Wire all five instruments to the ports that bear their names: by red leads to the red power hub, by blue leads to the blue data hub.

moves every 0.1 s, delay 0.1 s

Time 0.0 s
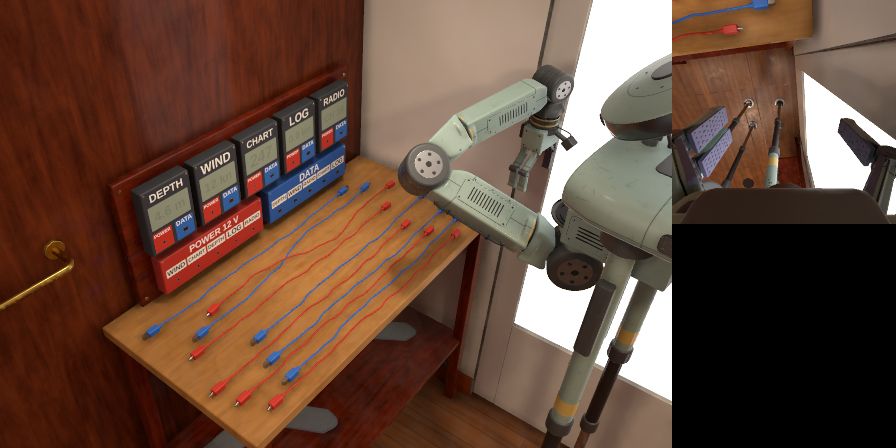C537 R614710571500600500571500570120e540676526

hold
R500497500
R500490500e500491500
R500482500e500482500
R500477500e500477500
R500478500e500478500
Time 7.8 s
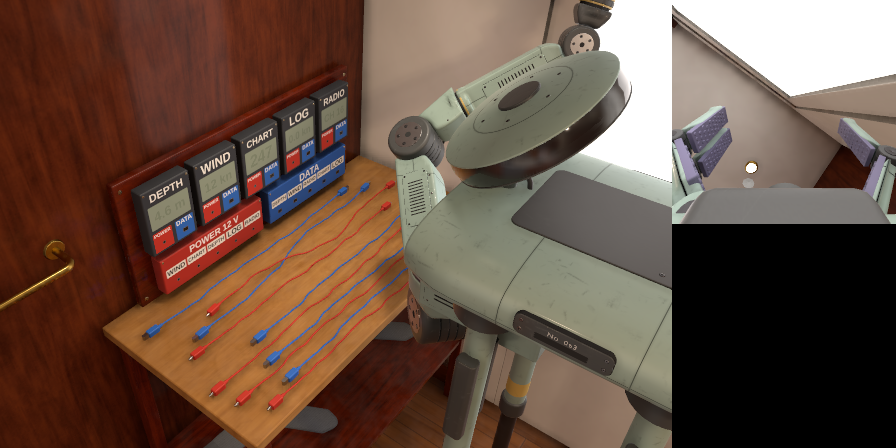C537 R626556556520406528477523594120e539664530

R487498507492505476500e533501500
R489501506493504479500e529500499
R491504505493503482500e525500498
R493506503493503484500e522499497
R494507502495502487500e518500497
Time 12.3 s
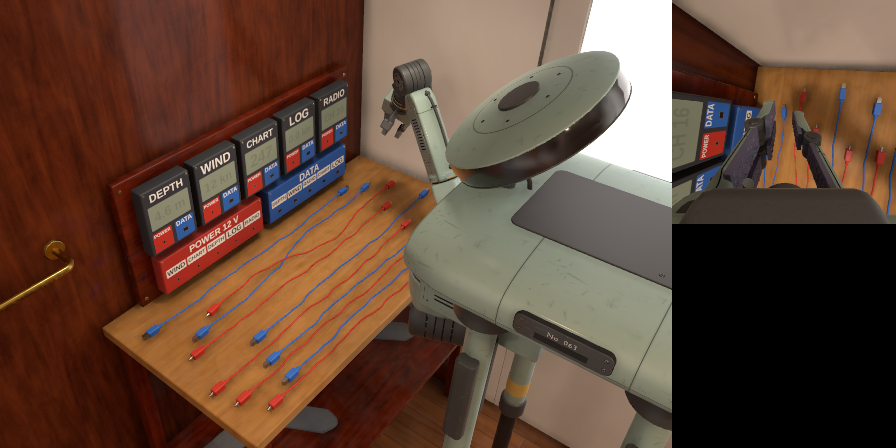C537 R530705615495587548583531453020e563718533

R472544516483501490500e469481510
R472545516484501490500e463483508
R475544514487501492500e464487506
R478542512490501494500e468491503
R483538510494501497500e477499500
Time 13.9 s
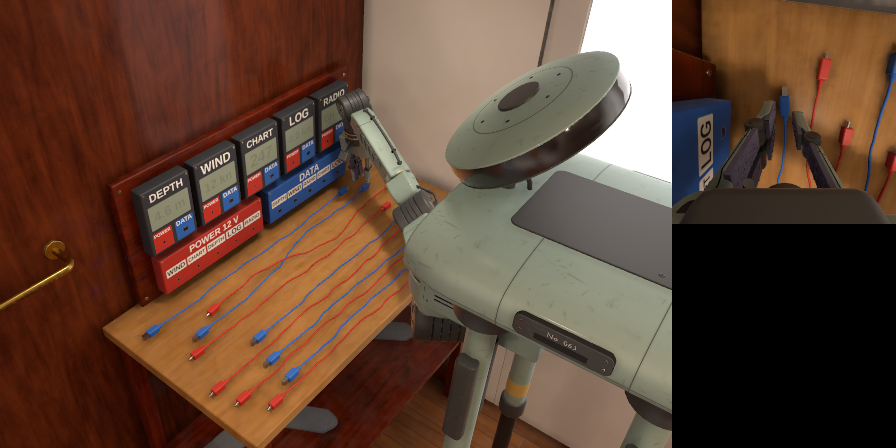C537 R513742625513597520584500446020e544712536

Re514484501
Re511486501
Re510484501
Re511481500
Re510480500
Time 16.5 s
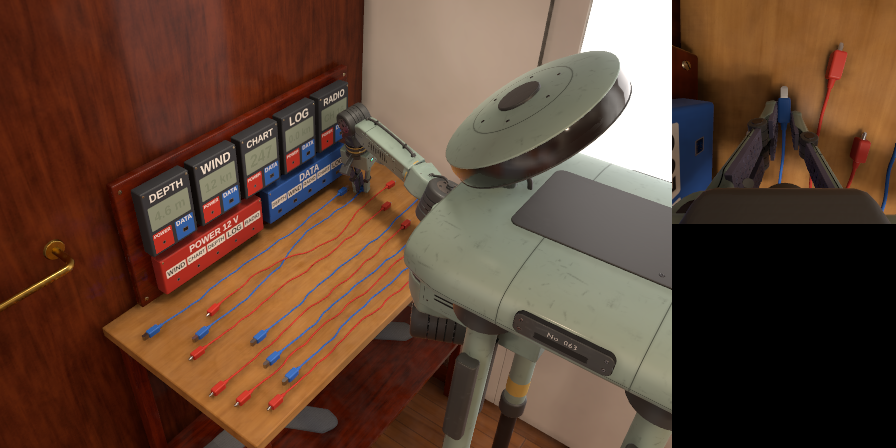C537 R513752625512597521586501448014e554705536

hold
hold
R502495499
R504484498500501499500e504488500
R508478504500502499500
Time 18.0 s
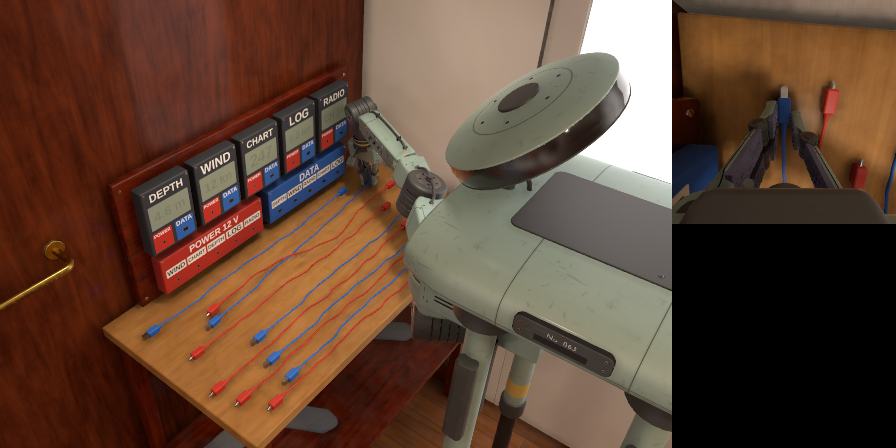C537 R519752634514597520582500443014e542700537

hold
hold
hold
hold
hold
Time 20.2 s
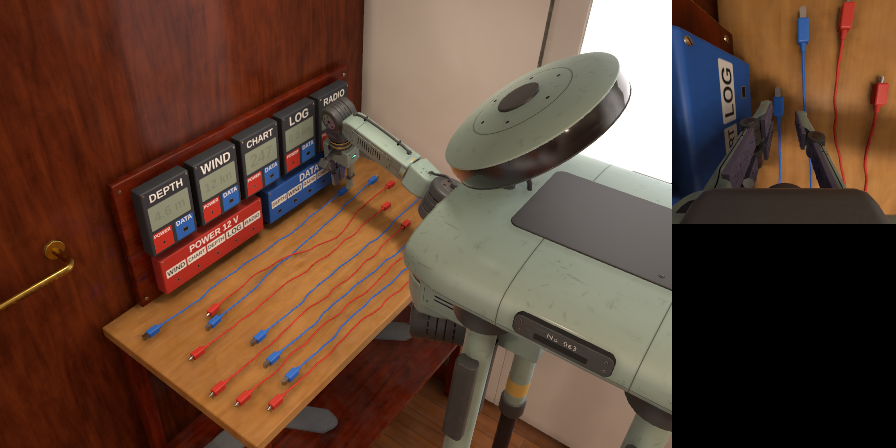C537 R500742617506596526578512438027e554705536

R493520505499499499500e490504501
R496518503e494506501
R498516501e498508500
R500512500e502507499
R500506500e501503500
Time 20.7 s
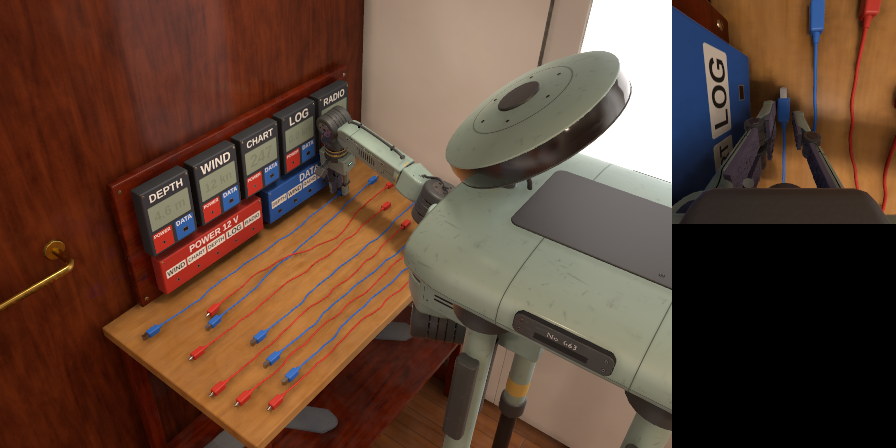C537 R497752619507597525578510439020e552708536

hold
hold
R500501500
R500501500500500500480
hold
hold
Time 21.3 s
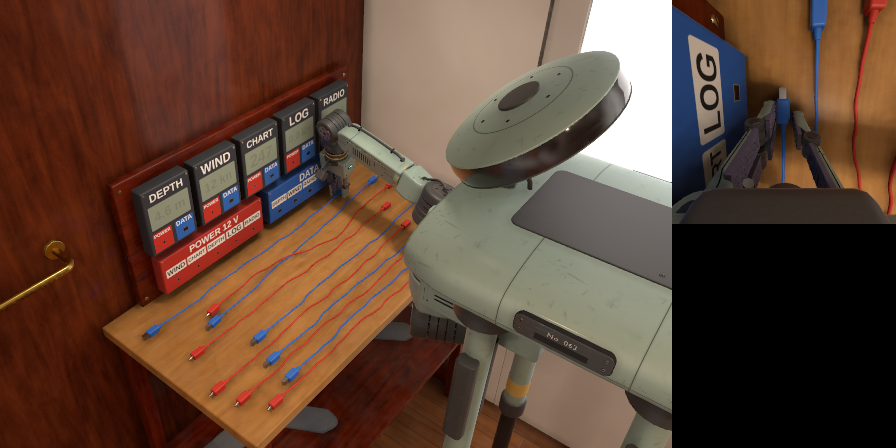C537 R497752619506597525578511439015e552708536

hold
hold
hold
hold
hold
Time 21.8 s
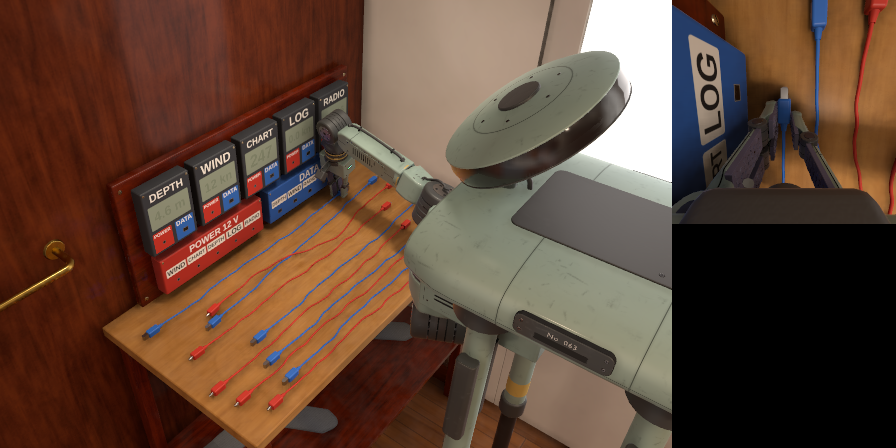C537 R497752619506597525578511439014e552708536

R501498500
R503489499
R505478497500498498500
R512475493501493490500
R518480490502488482500
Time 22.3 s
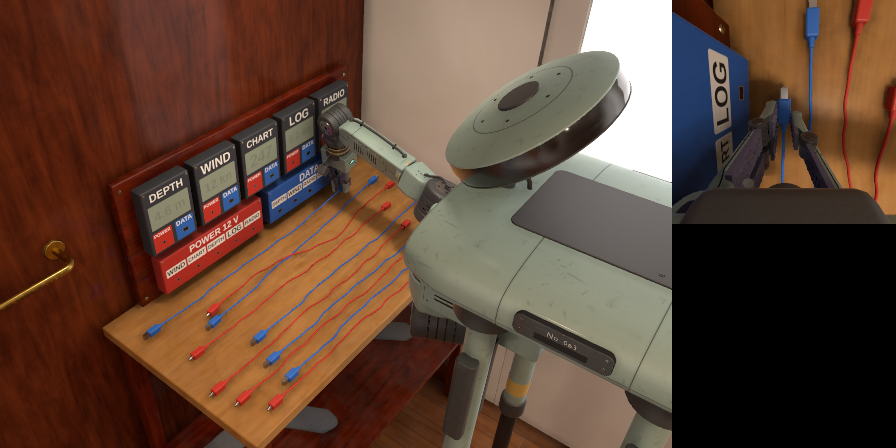C537 R500745618511596526582506443014e553704536

R520487490503486477500
R520490491502485475500e505484500
R518492491502484475500e506483499
R518491491503484474500
R519492491503484474500
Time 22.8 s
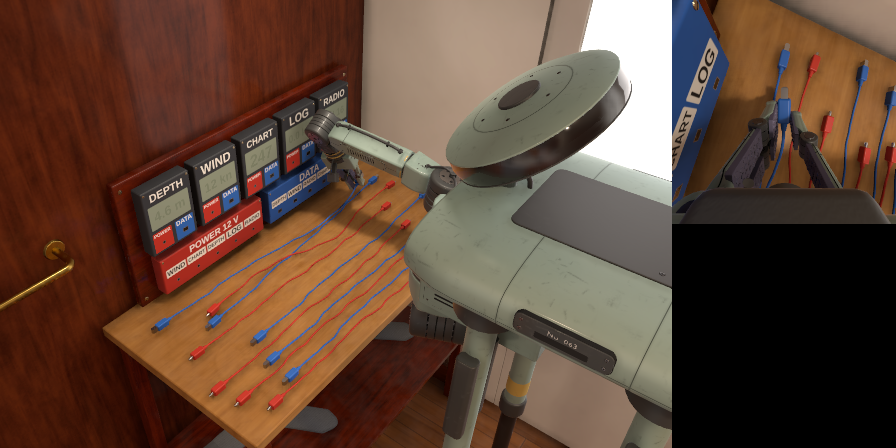C537 R510739612542582539589470467014e558696536

R518490491502484475500
R518491491502484475500
R518491491502484475500
R518491491503484474500e513482495
R516492493503485475500e510480495
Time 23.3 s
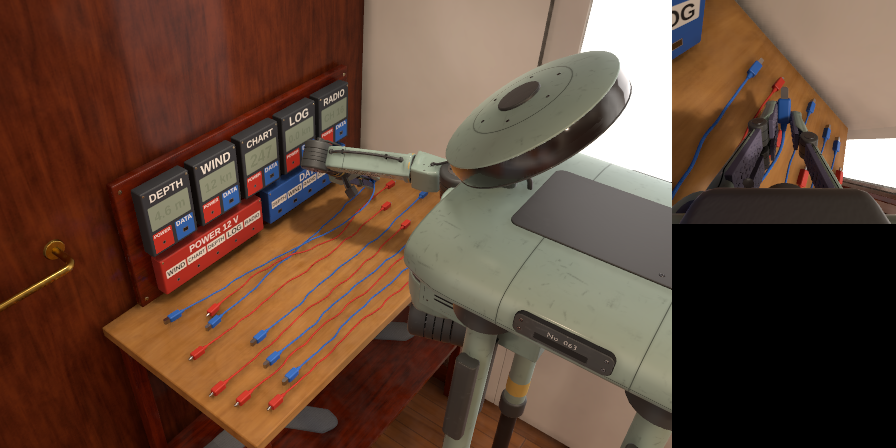C537 R520734608560555559573432489014e565689534

R508496498503485475500e502483497
R500500503502484475500
R491504507502484475500
R486506510503484476500
R483508512503483475500
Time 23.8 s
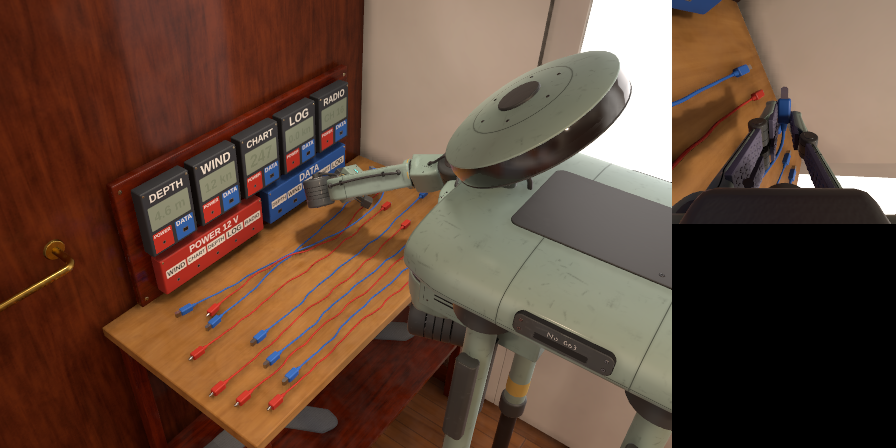C537 R519735610558524578536407501014e561683534

R483509512503484475500
R481512513502485477500e479499503
R479515514502487481500
R480518513501492489500
R483520512
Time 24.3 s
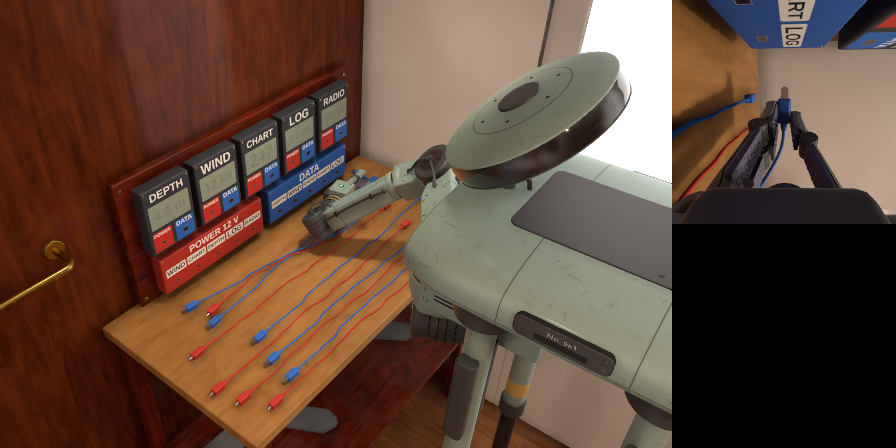C537 R509742617542501591500400501014e550686536

R486513511
R489506509
R493501505
hold
hold
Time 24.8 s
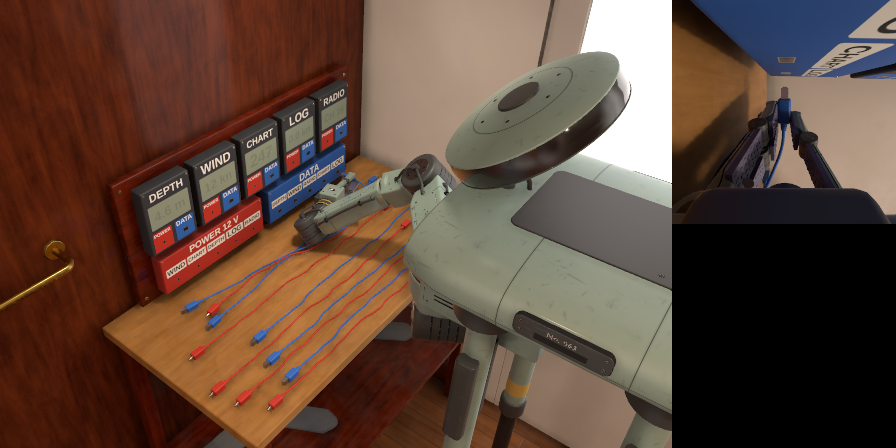C537 R504745620542502591500400502014e545690537

hold
hold
R498500501498500502500
R496499503496500503500
R495498504494500504500
R496499503495500504500
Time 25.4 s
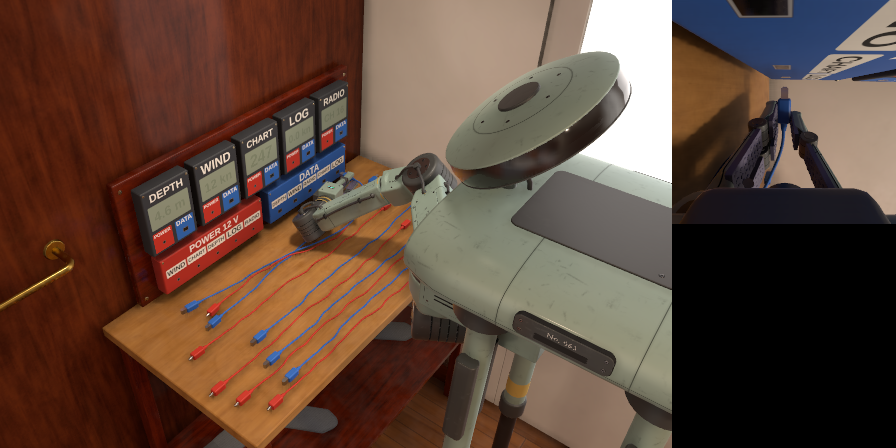C537 R503745621542508591503400507014e546689536

R497499503
R497500503e495498500
R496500503
R496500503
R496501503
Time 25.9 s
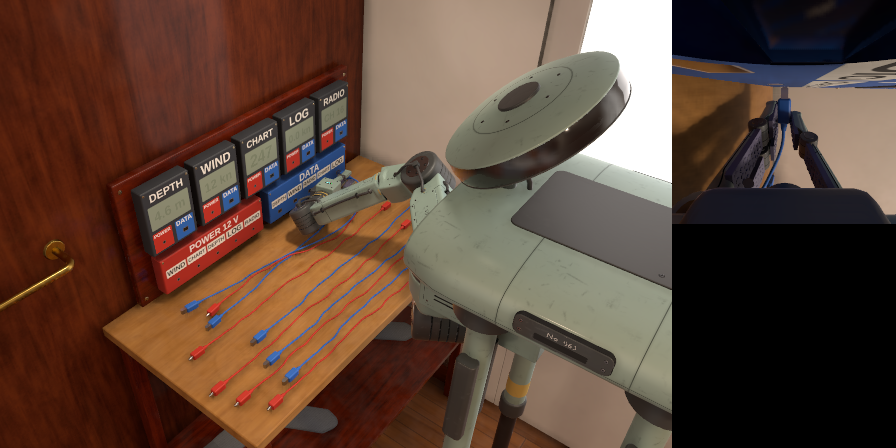C537 R501745623541511590506401509014e545689536

R496500503
R496500503
R495500504
R494500504
R494500504
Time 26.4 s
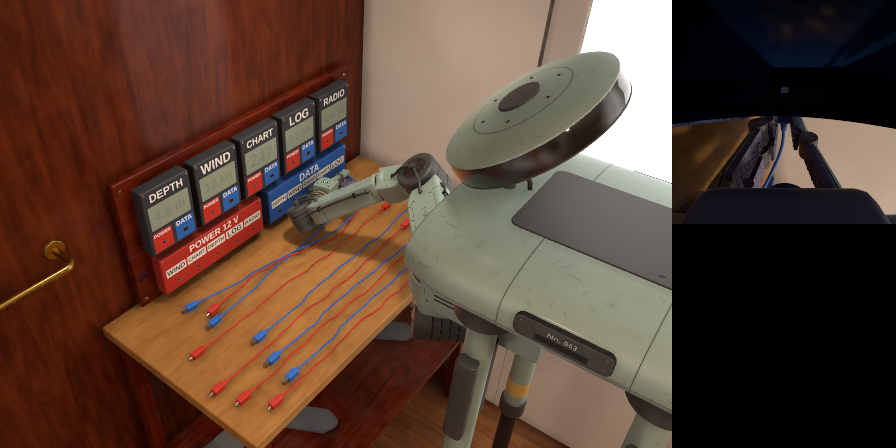C537 R500745624542511590505401509014e543690537

R493500505
R492500506
R491500507
R490500508
R490500508
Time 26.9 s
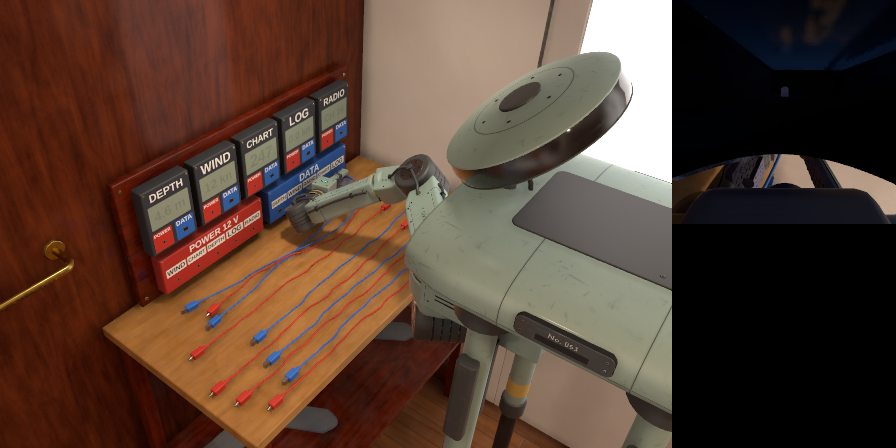C537 R498745625543510589505401509014e541691537

R491500508
hold
R499501501500499500500
R499501501500498501500
hold
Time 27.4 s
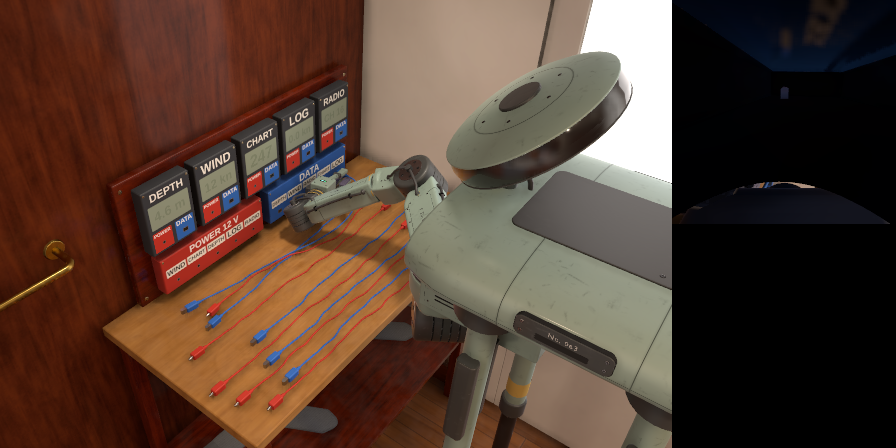C537 R498745625543510590505401509014e541691537

hold
R498501501
hold
R500500500500500500500
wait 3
R500500500500500500510
R500500500500500500506
hold
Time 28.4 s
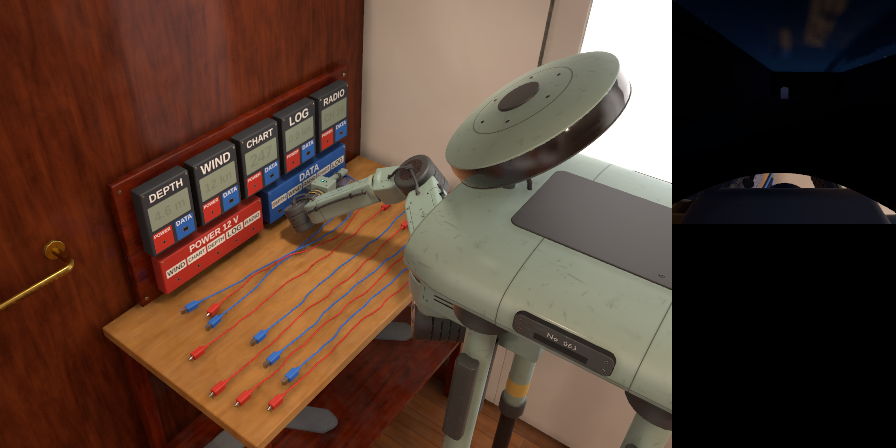C537 R499745625543510590505401509016e542691537

hold
R499500498
R496498489500498501500
R493493480
R501479478500501503500
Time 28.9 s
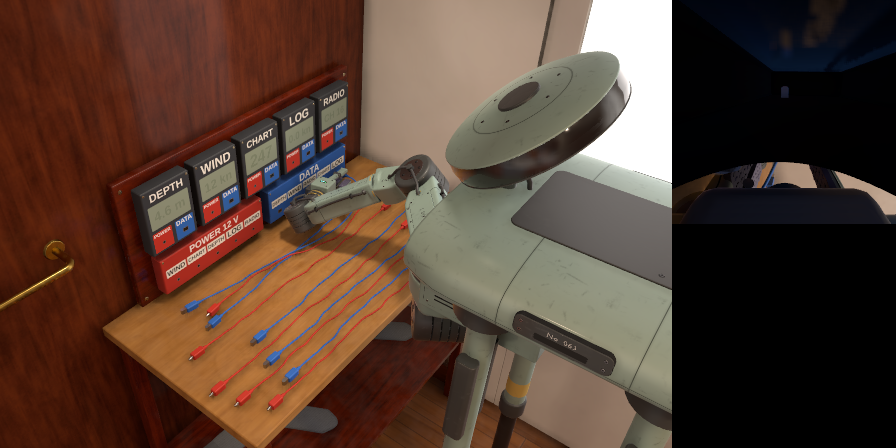C537 R497744622542510590505401509020e543689537

R512467482499506507500e516476496
R519466486498512514500e516479496
R519471489498517521500e514488497
R521480492498519523500e515497498
R526486495498519523500e517500498
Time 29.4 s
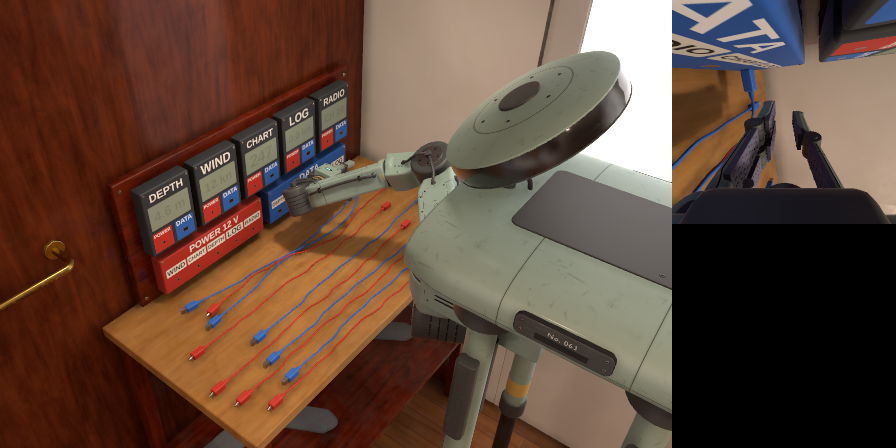C537 R504730613553524581531405508020e552681535

R529493497498519523500e519503498
R530497499498520524500
R530502500497520524500
R530506502497519524500
R530508503498519524500
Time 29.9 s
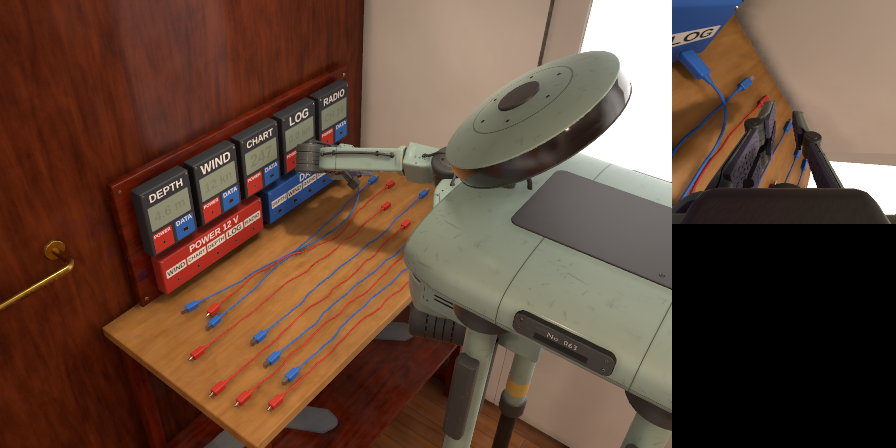C537 R519727612561553558569428494020e562685534

R529508503498519523500
R529509503498519524500e520511496
R527509503498518523500e520510495
R528508503497519524500e522512493
R527508503497519523500
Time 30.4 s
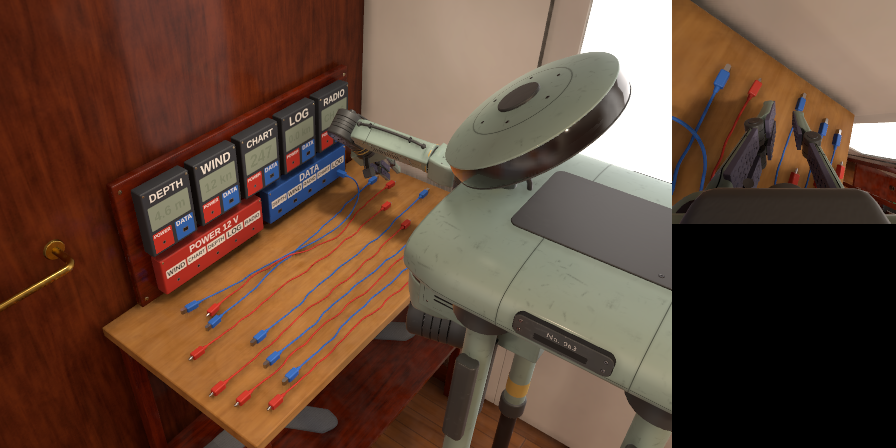C537 R534732614548580536587462469020e573692531

R528509503498519523500
R527510503498518523500
R528510503498516521500
R528512504498514517500
R522514503499508510500
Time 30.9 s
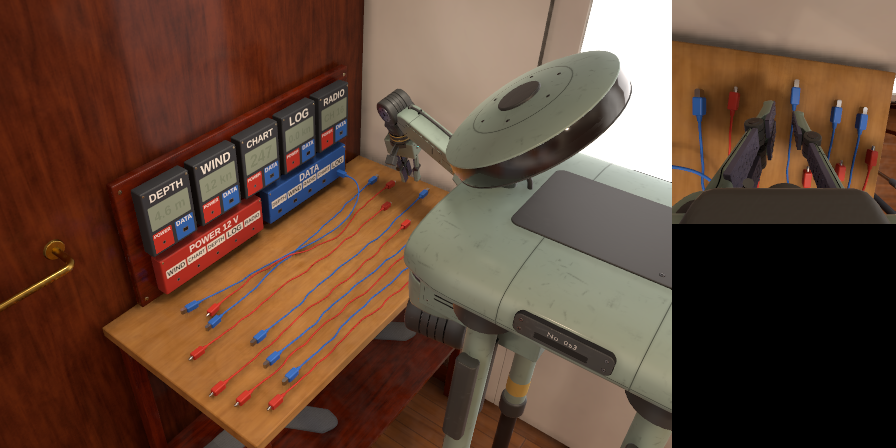C537 R549737616520596520581495442020e583700528

R515514502500503504500
R508508501
hold
hold
hold
hold
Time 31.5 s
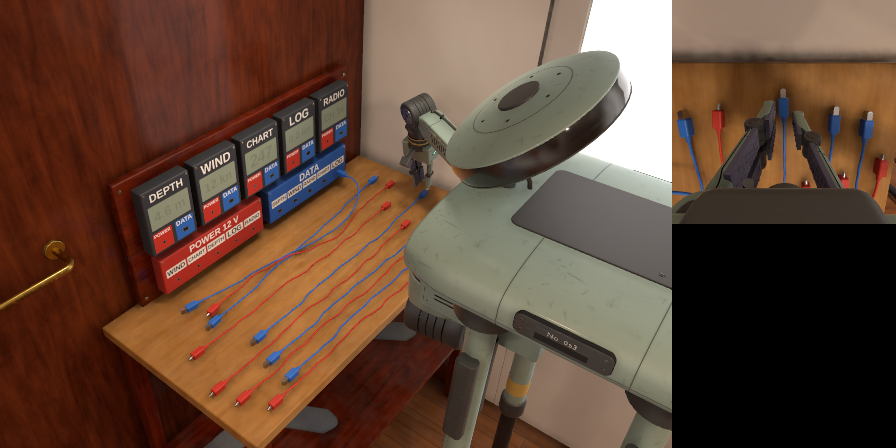C537 R555741616515597519578500437020e585703526

hold
R499500500
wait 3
R500509500500499500500e503501498
R500517499500498500500
R500520499
R500518499500499500500
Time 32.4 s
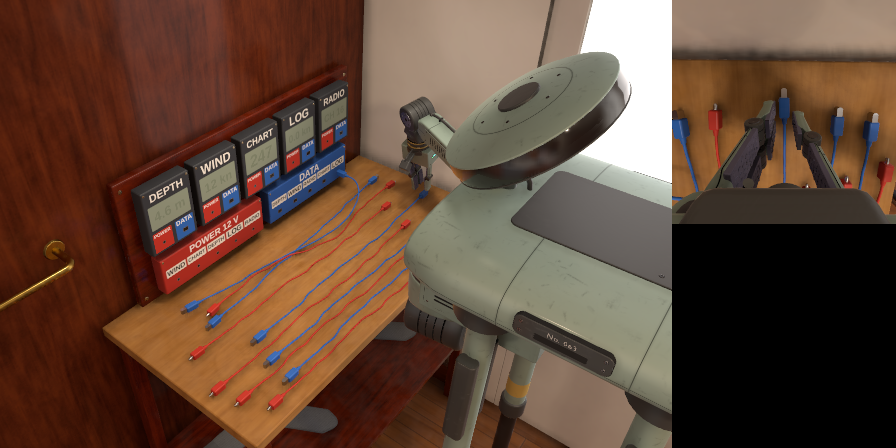C537 R555746616515597519579500439020e586705526

R500514499
R500511500
R500506500
hold
hold
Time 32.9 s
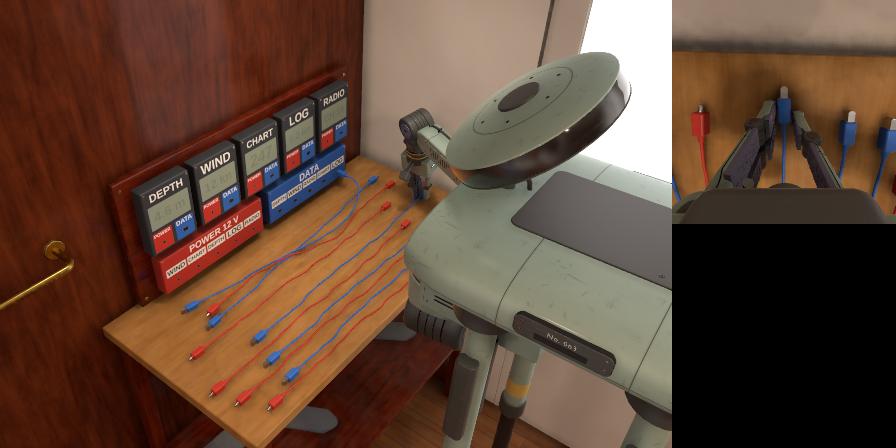C537 R555752616515597519579500439020e587708525

R500501500500500500480
hold
hold
hold
hold
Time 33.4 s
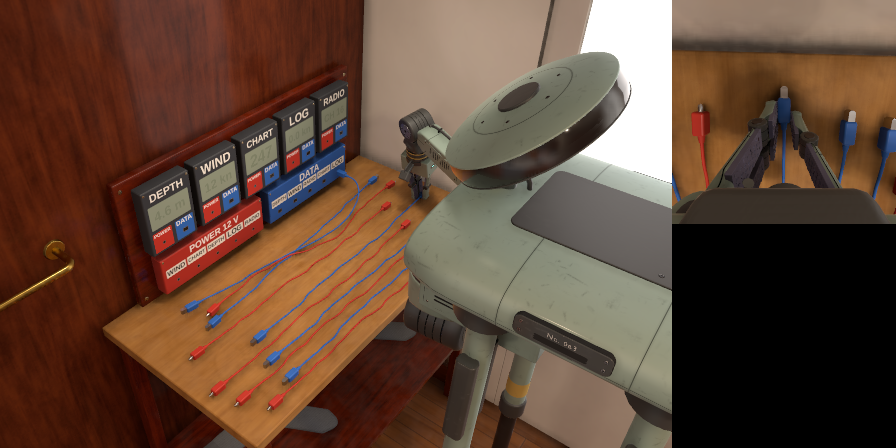C537 R555752616515597519579500439014e587708525

hold
hold
hold
R500499500
R498489500
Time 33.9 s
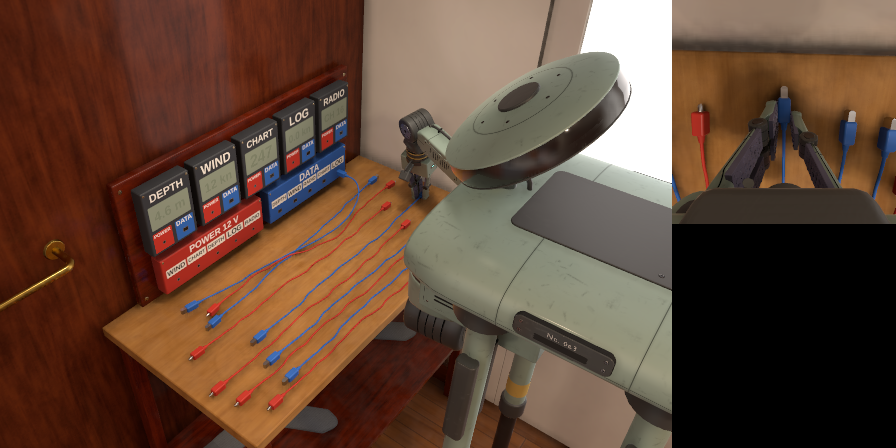C537 R555752616515597519579500439014e587708525

R494478499500499499500
R487472497501494492500
R480473496502488484500e489476507
R476478495502485479500
R477482495502484477500
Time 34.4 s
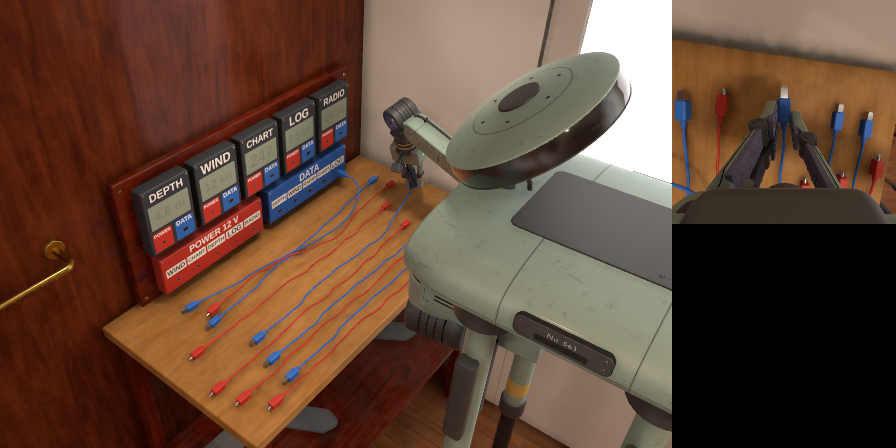C537 R547739614530592525586485451014e582699528

R478484496503483476500
R478484496503483476500
R476485495502483476500
R475486495502483476500
R475489496503483476500e482482504
